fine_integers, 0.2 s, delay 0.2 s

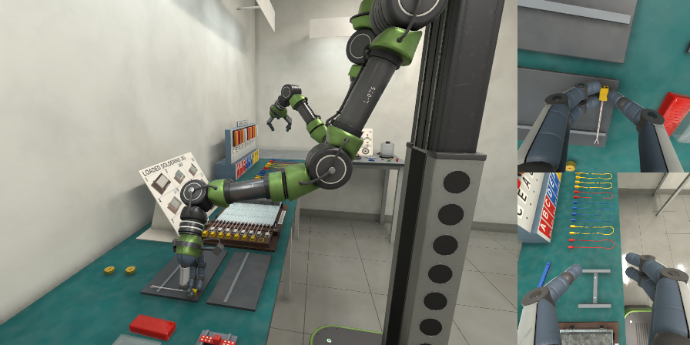R 446 -562 370, -1 -63 -78, -100 -7 7, 62, tips 0 -40 146, 12 39 146, -12 39 147. L 550 348 27, 0 0 -100, -4 100 0, 9, tips 0 13 146, 12 -12 147, -12 -13 147. Base. Camera 258 905 481, 20 -95 -24, -98 -20 0
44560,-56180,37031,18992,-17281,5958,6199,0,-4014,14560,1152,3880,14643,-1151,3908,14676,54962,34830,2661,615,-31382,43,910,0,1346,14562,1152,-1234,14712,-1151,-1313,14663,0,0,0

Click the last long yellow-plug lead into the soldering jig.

44569,-56156,37032,18991,-17282,5963,6218,0,-4035,14514,1151,3918,14645,-1152,3914,14681,54900,34935,4700,616,-31374,45,0,0,329,14071,1152,-428,14317,-1151,-606,14367,-7,4,3
